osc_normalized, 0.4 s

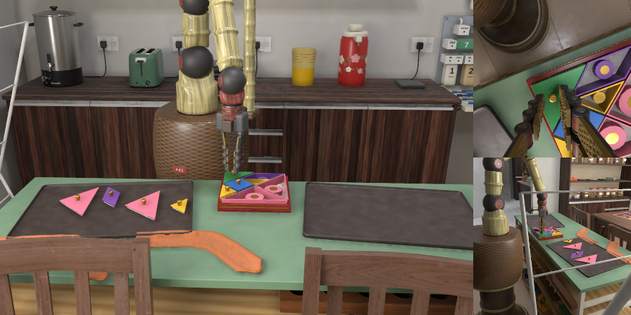R 336 267 76, 0 0 -100, 2 100 0, 22. Base. Camera 1719 811 675, -87 -33 -36, -36 93 0

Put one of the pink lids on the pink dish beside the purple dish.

[0.364, -0.285, 0.164, 0.014, -0.006, 0.001, 0.54, 0.000, 0.000, 0.000]
